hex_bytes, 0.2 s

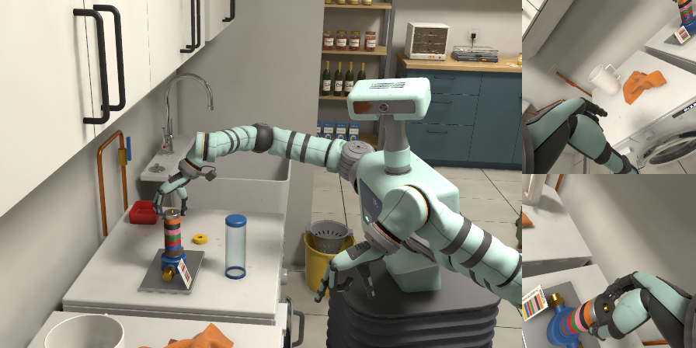R -225 649 1390, 0 100 0, -96 0 -28, 40, tips 13 10 105, 20 63 106, 5 64 105. L 164 565 875, 0 100 0, 99 0 16, 61, tips 13 10 103, 13 -89 104, 5 -37 63. Base. Camera 832, 1 36 93, 100 -2 0

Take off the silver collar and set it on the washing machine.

800800800800800800B8480B8B17E77F57D37F58007A77E78008008008008008003F8800800800800800800800800800800800800
